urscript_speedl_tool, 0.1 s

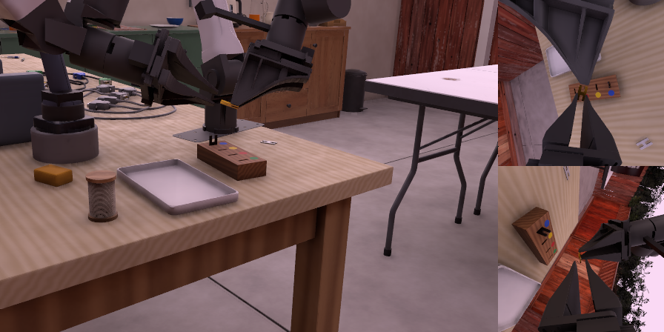R -55 151 803, 96 28 -1, 24 -84 48, 16. L -14 155 809, -25 83 -50, -14 48 86, 13. Camera 258, 1 31 95, 100 -3 0

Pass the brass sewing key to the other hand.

speedl(in_tool([0.009, 0.006, 0.013, 0.00, 0.00, 0.00]), a=5) # right
rq_move(214) # right
speedl(in_tool([0.000, 0.000, 0.000, 0.00, 0.00, 0.00]), a=5) # left
rq_move(228) # left
